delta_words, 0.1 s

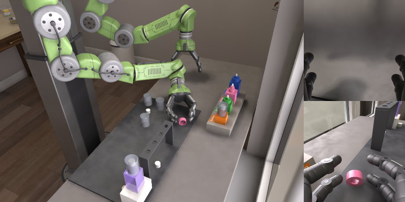R 79 659 773, 4 34 -94, -100 0 -4, 40, tips 19 -28 147, 18 28 146, -18 28 147, -18 -28 146. L 124 635 1120, -3 99 -17, 99 0 -17, 126, tips 18 74 147, 18 -74 147, -18 -74 147, -18 74 147. Base. Camera 1453, -4 59 80, 100 6 0

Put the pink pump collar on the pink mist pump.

R down 1 ccw 1 close 1t500502500i500499500m500499500r500501500 L right 0 B500500500
